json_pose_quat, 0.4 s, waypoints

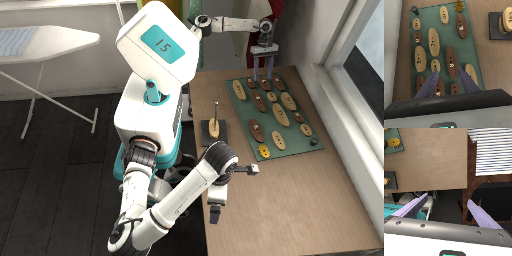R 320 -339 1092, 0 0 -100, 0 -100 0, 128. L 524 415 934, 12 -38 -92, -95 -32 1, 63. Base. Camera 299 -639 1866, -9 59 -80, 99 13 -2
{"right": {"position": [0.320, -0.339, 1.092], "rotation": [0.001, -1.000, 0.000, -0.001], "gripper": 0.128}, "left": {"position": [0.524, 0.415, 0.934], "rotation": [0.120, 0.796, -0.570, 0.163], "gripper": 0.063}, "base": [0.000, 0.000, 0.000]}

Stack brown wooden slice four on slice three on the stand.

{"left": {"position": [0.556, 0.493, 0.857], "rotation": [0.115, 0.797, -0.569, 0.163]}}
